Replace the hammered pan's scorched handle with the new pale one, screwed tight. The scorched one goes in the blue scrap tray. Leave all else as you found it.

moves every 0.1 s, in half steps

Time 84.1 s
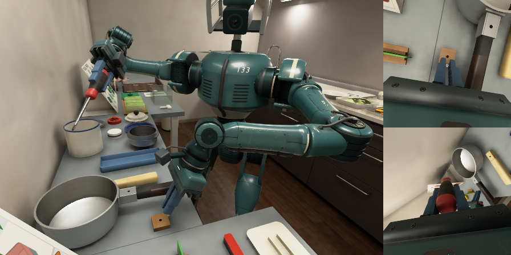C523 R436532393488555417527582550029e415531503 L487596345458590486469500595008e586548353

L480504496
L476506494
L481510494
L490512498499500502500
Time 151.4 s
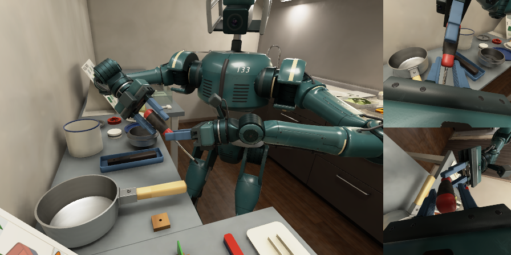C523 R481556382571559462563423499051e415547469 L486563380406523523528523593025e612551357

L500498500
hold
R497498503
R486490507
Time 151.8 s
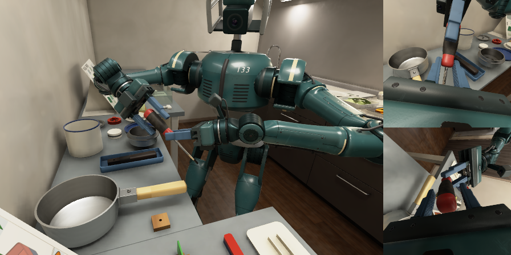C523 R480555382571559462563423499054e415547469 L486563380406523523528523593025e612551357

R471476516
R453458527 L497500501501498498500
R447448540500500500526 L493508506502496495500
R459448552498502499500 L480520515507490484500
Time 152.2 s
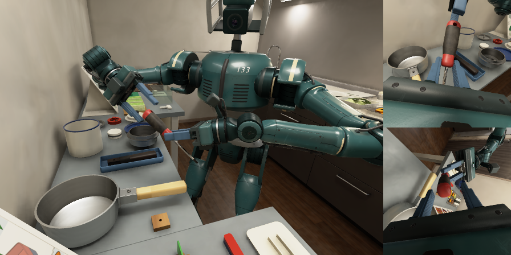C523 R471547389571559461563423499063e414544475 L485564381406526521527521594025e611552356

R475448561496504498500 L469530521509482474500
R493446580496506498500e497472580 L449546532513468462500
R507440597496508500500e503466597 L433560538517452451500
R513436609494508499500e512466610 L426566544520442445500
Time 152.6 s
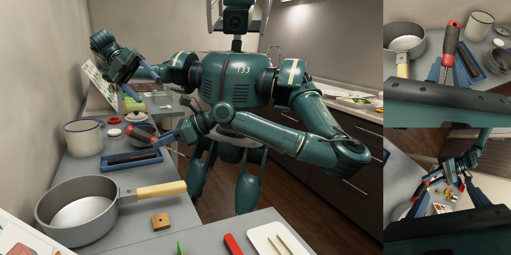C523 R470535407569557456563423498080e413539492 L473574388415552501505505600025e592562356

R512434610493508497500e523468615 L427568546519438447500
R513436604495508498500 L440570537512448459500
R515442599495508498500 L452574525506462472500
R515456579 L465576511505480485500
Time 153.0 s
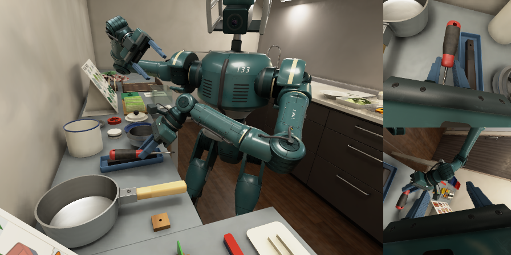C523 R472523426567554449562422498080e420533516 L462587394433572482474500596025e561565365

R513472554496502498500 L475574502502492495500
R508488526 L486564496
L493550497
L496530498
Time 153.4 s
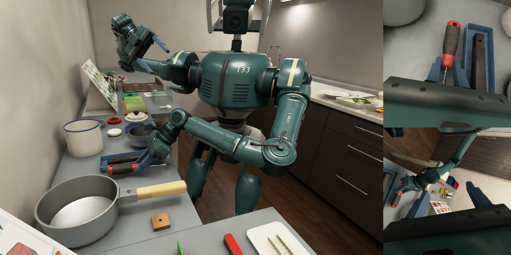C523 R474520434567553448562421499080e424531524 L458601394436574480470500595025e559571369

R498500499 L498518499500502500511
hold
L500502500500500500500
R500500500
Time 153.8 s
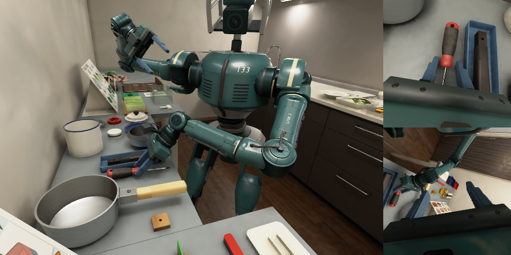C523 R474520434567553448562421499080e424531524 L458603394436574480471500596036e559572369

hold
hold
hold
L505494502
L511486505
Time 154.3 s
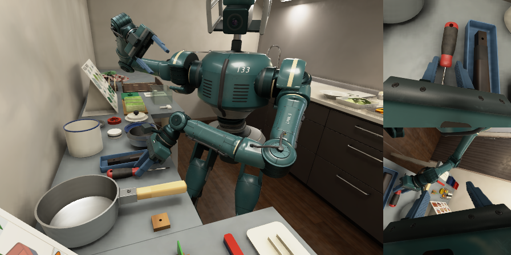C523 R474520434567553448562421499080e424531524 L459603394436574480471500596036e559572369

L524474506
L534462508
L544448513e516476479
L554436517500500500540
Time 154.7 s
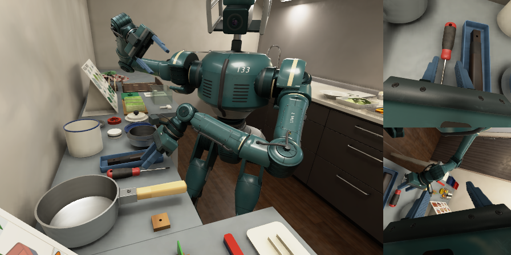C523 R474520434567553448562421499080e424531524 L465595396436574480471500596036e562569366

L564428519500500500540
L565426520501500498540
L564426519501500498533
L560432518
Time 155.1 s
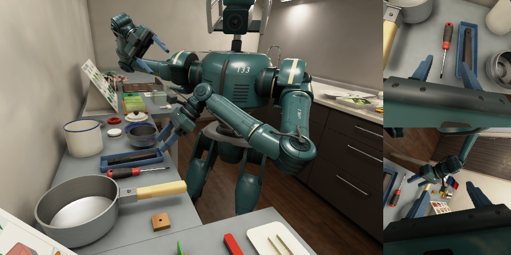C523 R474520434567553448562421499080e424531524 L477581400436574481471500596060e565563362

L546448514
L529468508
L512484503
hold
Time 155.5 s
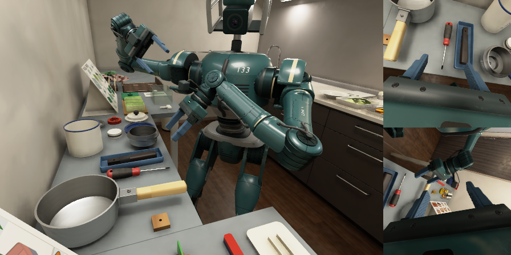C523 R474520434567553448562421499080e424531524 L486571402436574481471500596080e566559360

hold
hold
hold
hold
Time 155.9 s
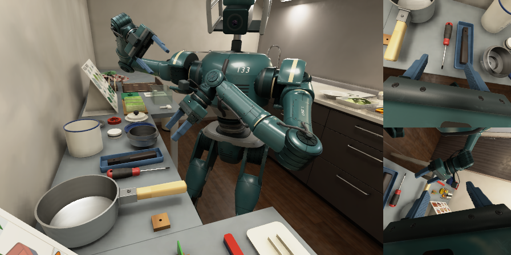C523 R474520434567553448562421499080e424531524 L485571402436574481471500596080e566559360

hold
hold
hold
hold
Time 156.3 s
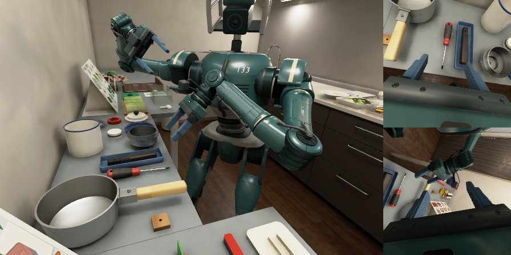C523 R474520434567553448562421499080e424531524 L485571402436574481471500596080e566559360

done
